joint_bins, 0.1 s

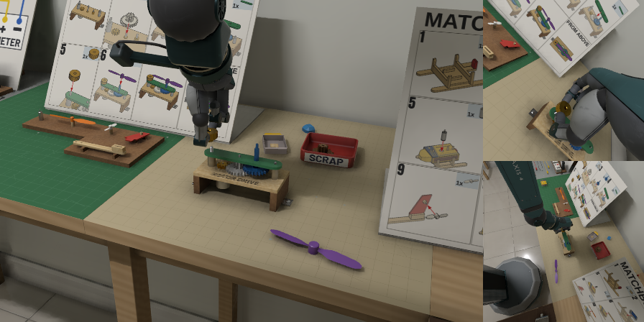R joints -4 80 98 -36 0, 557 50 78, 0 0 -100, 100 7 0, 9, tips 17 29 107, 18 63 108, 7 45 64. Torso joints 936. Base. Camera -12 -189 364, 84 28 -46, 33 -94 2

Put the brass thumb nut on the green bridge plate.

128 128 128 127 128 0 128 128 128 128 128 128 128 128 128 128 128 128 128
